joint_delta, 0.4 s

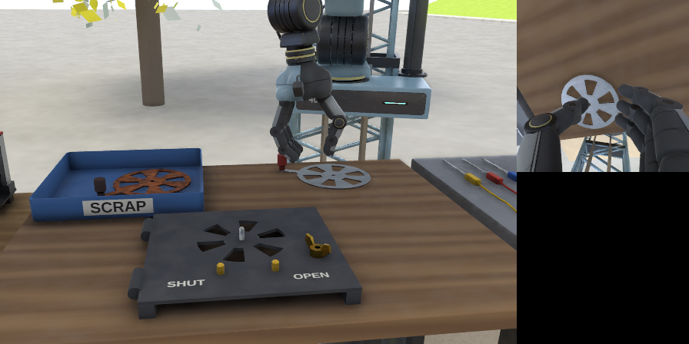R joints 1 15 -11 138 23 31 61, 476 -38 76, 1 15 -99, -5 -99 -15, 48, tips 0 -37 176, 30 34 178, 0 35 178, -30 34 178. Torso joints 473. Base. Camera 1480 49 372, -93 -18 -33, -20 98 0

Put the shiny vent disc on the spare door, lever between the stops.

R514484487506490515492499t500500500i500500500m500501500r500500500 B500500500
